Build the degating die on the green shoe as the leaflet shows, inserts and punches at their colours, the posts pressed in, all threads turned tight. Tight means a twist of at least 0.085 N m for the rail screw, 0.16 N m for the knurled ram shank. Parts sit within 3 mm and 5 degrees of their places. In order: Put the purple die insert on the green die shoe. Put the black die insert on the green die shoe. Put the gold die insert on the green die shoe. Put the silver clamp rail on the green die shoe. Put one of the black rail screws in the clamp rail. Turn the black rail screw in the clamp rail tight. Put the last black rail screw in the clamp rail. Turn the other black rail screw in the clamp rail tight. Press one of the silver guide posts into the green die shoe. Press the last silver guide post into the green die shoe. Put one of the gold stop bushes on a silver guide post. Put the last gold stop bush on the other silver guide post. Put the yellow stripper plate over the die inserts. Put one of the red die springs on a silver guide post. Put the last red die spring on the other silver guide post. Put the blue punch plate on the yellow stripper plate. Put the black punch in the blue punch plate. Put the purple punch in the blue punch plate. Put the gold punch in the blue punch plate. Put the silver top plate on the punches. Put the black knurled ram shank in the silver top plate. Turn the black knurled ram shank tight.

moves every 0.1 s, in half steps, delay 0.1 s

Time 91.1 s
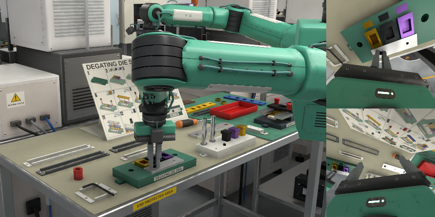C516 R489576631500600500529500596110e572528671 L494624526500600501598500518009e498534439

hold
L502498500500488502510
L502496500500470502505
L502496500500436500500e498498506
L502496498500406500500
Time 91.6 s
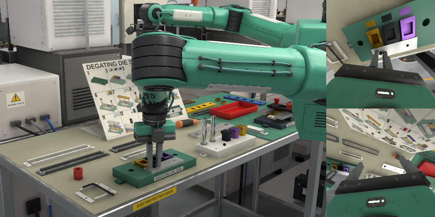C516 R489576631500600500529500596110e572528671 L494624526500600500594500533014e498534439

L502496498500392500500e500496500
L502498498502390500500
L502498500500388502500
L502498500500388500500e498502504
L502498500502390500500
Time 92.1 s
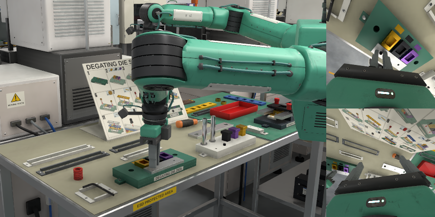C516 R489576631500600500529500596110e572528671 L494624526500600500521500598014e498534439

L502498500502390502500
L502498498500390500500e498502506
L502498498500390500500
L502498500500388500500
L502500500500388500500e498502504
